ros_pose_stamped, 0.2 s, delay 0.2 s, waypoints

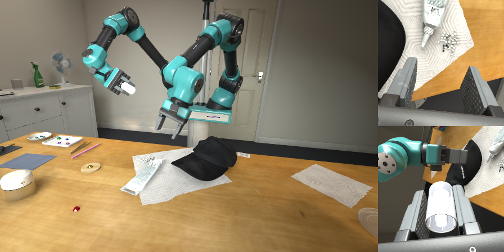R 660 -188 1004, 41 88 -25, 42 -42 -80, 31. L 749 18 874, 19 -35 -92, -7 -94 35, 58. Camera 1306 229 1089, -93 -22 -31, -24 97 4
right_pose: {position: {x: 0.6597, y: -0.1876, z: 1.0044}, orientation: {x: -0.789, y: -0.062, z: -0.300, w: 0.533}}
right_gripper: {position: 0.0312}
left_pose: {position: {x: 0.7494, y: 0.0184, z: 0.8741}, orientation: {x: 0.979, y: -0.016, z: 0.101, w: 0.178}}
left_gripper: {position: 0.0577}

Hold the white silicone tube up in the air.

right_pose: {position: {x: 0.6596, y: -0.1880, z: 1.0039}, orientation: {x: -0.758, y: -0.224, z: -0.404, w: 0.460}}
right_gripper: {position: 0.0281}
left_pose: {position: {x: 0.7549, y: 0.0115, z: 0.8580}, orientation: {x: 0.990, y: -0.038, z: 0.091, w: 0.102}}
